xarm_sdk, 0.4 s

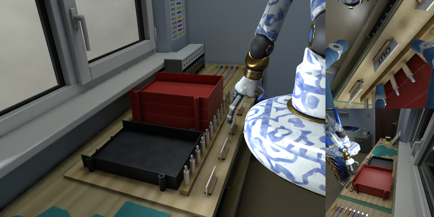R 277 -216 80, 19 2 -98, 98 7 19, 113, tips 0 -65 147, 56 32 147, -56 33 147. Base. Camera 152 642 519, 41 -81 -42, -90 -42 -8
arm.set_servo_cartesian([276.9, -216.4, 79.6, 168.8, -0.1, 94.0])
arm.set_gripper_position(678)
arm.move_thumb(0.0, -64.8, 146.9)
arm.move_index(56.1, 32.3, 146.8)
arm.move_middle(-55.7, 32.5, 146.7)
base.move(0.0, 0.0, 0.0)

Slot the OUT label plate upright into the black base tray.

arm.set_servo_cartesian([274.2, -223.2, 59.9, 168.0, 0.0, 90.3])
arm.set_gripper_position(679)
arm.move_thumb(0.0, -64.9, 146.9)
arm.move_index(55.9, 32.7, 146.7)
arm.move_middle(-55.9, 32.8, 146.7)
base.move(-0.2, 0.0, 0.0)
